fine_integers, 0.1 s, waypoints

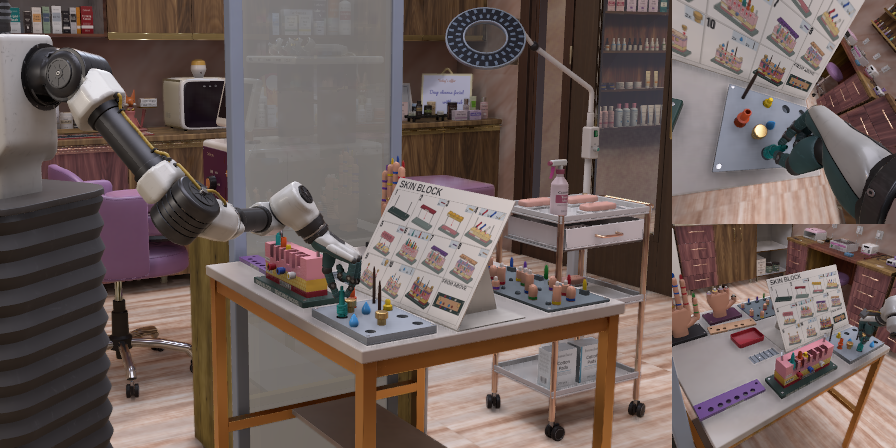R 365 -566 74, 0 0 -100, 47 -88 0, 1, tips 15 35 124, 16 57 125, 7 44 69, -10 40 61, -21 39 56. Base. Camera -1363 -1357 588, 89 41 -19, 42 -91 0
36509,-56618,7386,-30426,-7630,-2,91,1527,3464,12417,1593,5735,12500,664,4374,6944,-951,4040,6126,-2056,3900,5562,0,0,0

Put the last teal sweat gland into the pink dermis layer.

37985,-53355,11484,-30021,-9139,49,48,1590,4089,12257,1673,5171,12304,665,4376,6604,-999,4087,5853,-2064,3950,5349,2,13,-5
